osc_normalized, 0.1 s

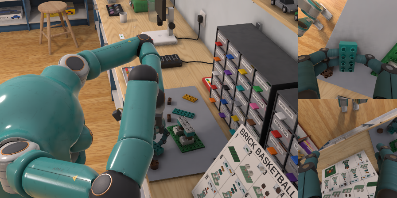R 366 -102 277, 0 1 -100, 9 100 1, 126, tips 0 -75 146, 12 74 147, -12 74 147. L 373 187 27, 1 0 -100, 70 71 0, 26, tips 0 22 129, 12 -21 129, -12 -21 129. Base. Camera 446 -827 955, -8 82 -57, 100 9 -1

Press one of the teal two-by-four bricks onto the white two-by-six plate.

[0.000, 0.000, 0.000, 0.000, 0.000, 0.000, -1.00, 0.000, 0.000, 0.000, 0.000, 0.000, 0.000, 0.000, 0.000, 0.000, 0.049, 0.043, 0.104, 0.000, 0.000, -0.060, 0.83, 0.000, 0.000, 0.000, 0.000, 0.000, 0.000, 0.000, 0.000, 0.000, 0.000, 0.000, 0.000]
